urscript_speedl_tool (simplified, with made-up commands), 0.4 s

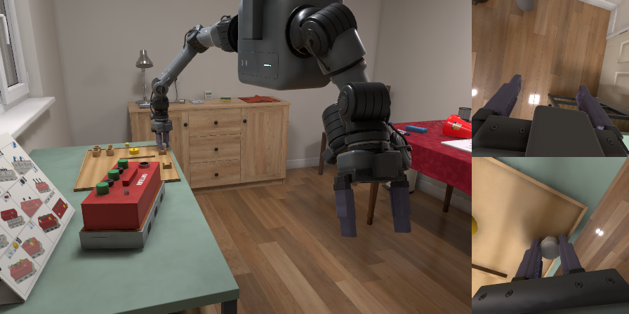R -353 483 1679, 0 100 0, 62 0 79, 30. L 228 284 516, 5 90 -44, -95 -9 -29, 94. Base. Camera 511, 0 31 95, 100 -1 0

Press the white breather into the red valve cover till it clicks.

right: speedl(in_tool([-0.027, -0.028, -0.079, 0.00, 0.00, 0.00]), a=5)
right: rq_move(255)
left: speedl(in_tool([0.000, 0.000, 0.000, 0.00, 0.00, 0.00]), a=5)
left: rq_move(0)
set_base([0.000, 0.000, 0.000])
